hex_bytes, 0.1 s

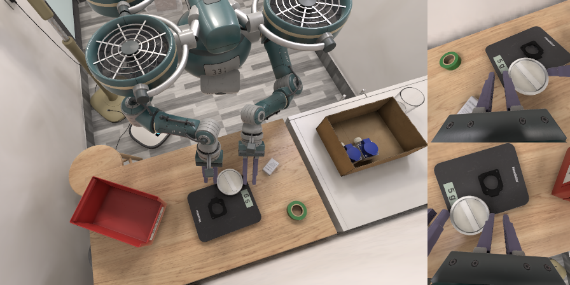R -54 782 190, -3 94 -34, -100 -1 6, 19. L 78 782 185, -3 69 -72, -100 1 5, 19. Camera 838, -5 92 39, 100 6 0

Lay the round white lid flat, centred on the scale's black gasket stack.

8CC86C85C8138007C9BED87D86889F82B8047E1C16
